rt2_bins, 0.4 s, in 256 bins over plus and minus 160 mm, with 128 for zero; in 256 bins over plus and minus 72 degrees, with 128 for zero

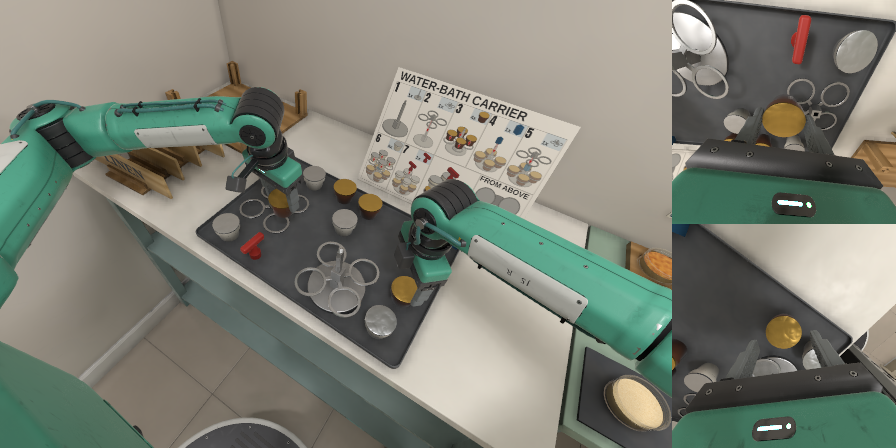R 569 -106 83, 0 0 -100, -73 -69 0, 76. L 568 202 127, 15 -1 -99, 11 99 0, 58. Base. Camera 216 -126 628, 55 30 -77, 54 -84 6

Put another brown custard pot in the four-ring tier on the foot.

0 128 128 125 128 128 128 80 76 55 127 128 128 80 132 128 128 128
